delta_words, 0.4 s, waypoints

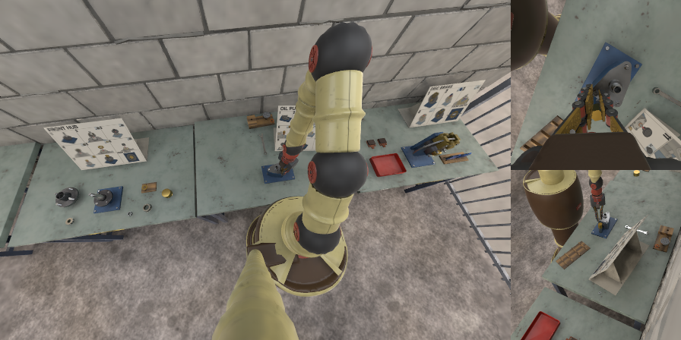R 164 921 371, 0 100 -1, -64 1 77, 12. Base. Camera 1022, 0 93 38, 100 0 0

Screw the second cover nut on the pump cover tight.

R right 0 cw 50 close 6 B500500500
